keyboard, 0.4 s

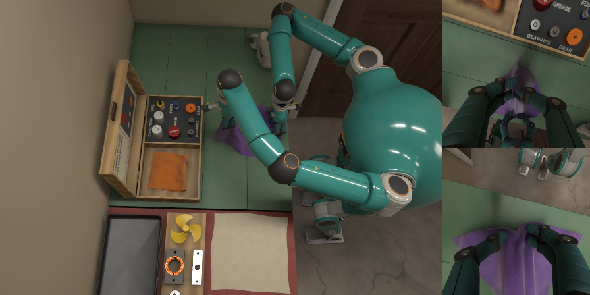R 251 1350 748, -1 100 -2, 27 -2 -96, 28, tips 0 -22 144, 12 23 146, -12 23 146. L 64 1227 693, 0 100 -2, -22 2 98, 0, tips 0 6 142, 12 -5 143, -12 -6 144. Base. Camera 2126, 4 90 44, 100 -4 0

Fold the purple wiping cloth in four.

R> f1 x28 thumb 0 13 -3 index 0 -14 -3 middle 0 -13 -3
